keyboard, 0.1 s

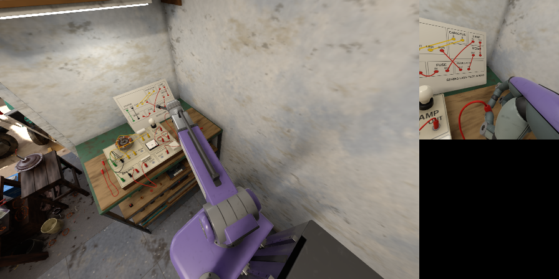R -257 633 743, -34 94 8, 13 -4 99, 0, tips 17 38 103, 21 58 104, 7 32 69, -8 28 64, -17 31 56. Base. Head -42 50. Camera 1673, 0 76 65, 100 0 0

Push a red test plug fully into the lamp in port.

> a11 f2 s5 k1 e5 j3
